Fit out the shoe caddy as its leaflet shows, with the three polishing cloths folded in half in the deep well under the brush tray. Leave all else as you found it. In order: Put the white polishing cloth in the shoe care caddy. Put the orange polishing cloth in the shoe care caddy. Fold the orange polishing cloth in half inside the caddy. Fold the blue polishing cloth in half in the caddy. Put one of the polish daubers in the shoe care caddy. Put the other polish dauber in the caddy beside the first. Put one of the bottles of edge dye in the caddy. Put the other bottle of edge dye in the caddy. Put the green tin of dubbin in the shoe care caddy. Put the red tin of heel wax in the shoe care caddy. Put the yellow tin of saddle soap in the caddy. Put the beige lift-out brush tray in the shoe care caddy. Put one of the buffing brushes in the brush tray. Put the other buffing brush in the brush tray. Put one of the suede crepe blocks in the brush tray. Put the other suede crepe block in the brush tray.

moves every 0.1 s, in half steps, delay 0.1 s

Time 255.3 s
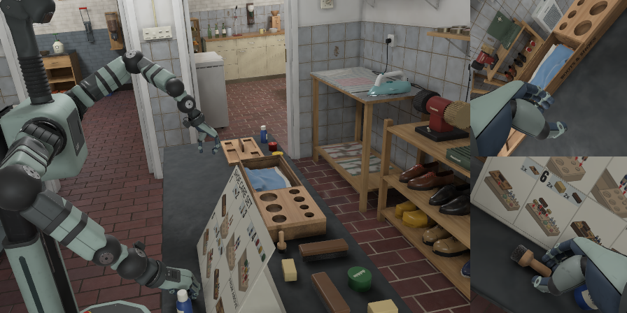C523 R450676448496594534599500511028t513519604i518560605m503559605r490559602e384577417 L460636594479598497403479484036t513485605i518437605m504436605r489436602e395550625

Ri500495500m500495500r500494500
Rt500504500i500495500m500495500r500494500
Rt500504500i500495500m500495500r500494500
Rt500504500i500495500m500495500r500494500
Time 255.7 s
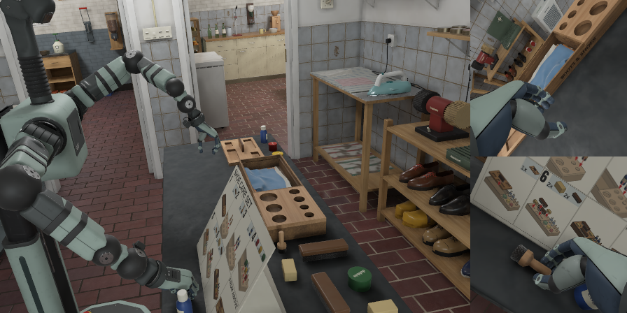C523 R450676448496594534599500511017t513523604i517553605m503553605r490551603e384577417 L460636594479598497403479484036t513485605i518437605m504436605r489436602e395550625

Rt500504500i500495500m500495500r500494500
Rt500501500i500499500m500499500r500497499
Rt500508498i500496499m500499499
Rt501515495i500493497m500497498
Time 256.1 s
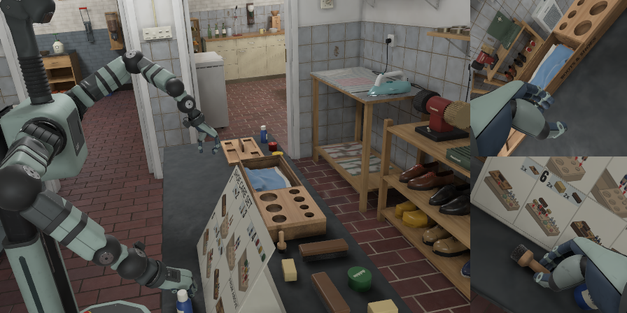C523 R450676448496594534599500511012t513524605i518550606m503549606r490545603e384577417 L460636594479598497403479484036t513485605i518437605m504436605r489436602e395550625

Rt502518493i499491496m500495497
Rt502516494
Rt501516494i499489496m500493497r500499500
Rt501516495
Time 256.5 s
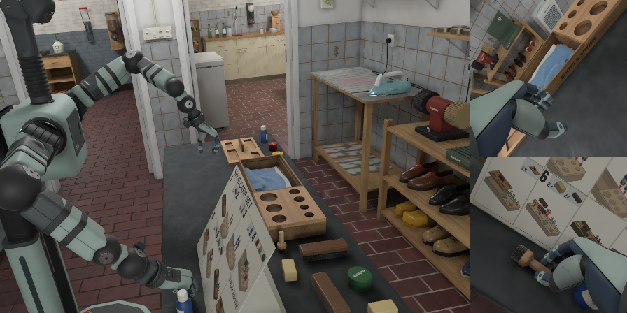C523 R450676448496594534599500511010t513528604i517550605m503550605r490544602e384577417 L460636594479598497403479484036t513485605i518437605m504436605r489436602e395550625

hold
Rm501493497
R497496500
R496494501
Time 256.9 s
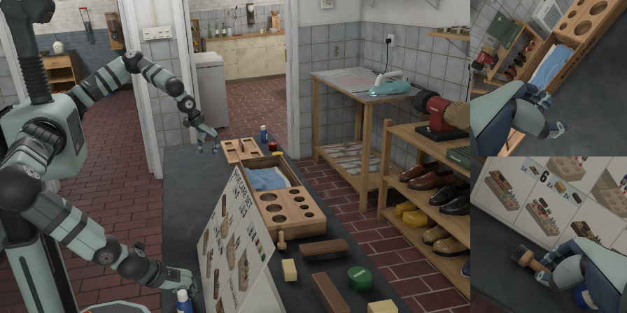C523 R450676448496594534599500511010t513527604i517550605m503550605r490544602e384577417 L460636594479598497403479484036t513485605i518437605m504436605r489436602e395550625

R497490503
R498488504
R497484506
R496480507
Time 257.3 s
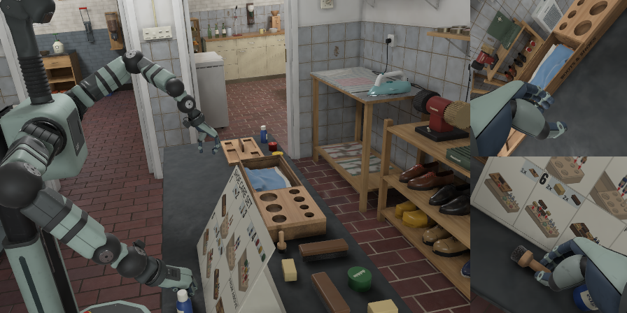C523 R450675449496594534599500511010t513527604i517550605m503550605r490544602e384576418 L460636594479598497403479484036t513485605i518437605m504436605r489436602e395550625

R496478507
R496478504
R496480504
R496482504
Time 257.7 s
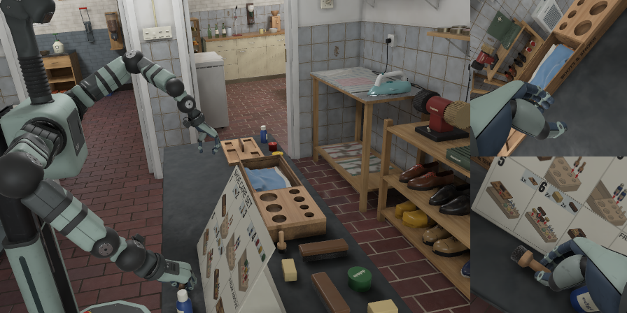C523 R450672450496594534599500511010t513527604i517550605m503550605r490544602e386571419 L460636594479598497403479484036t513485605i518437605m504436605r489436602e395550625

R497486503
R497492503
R498494504
hold
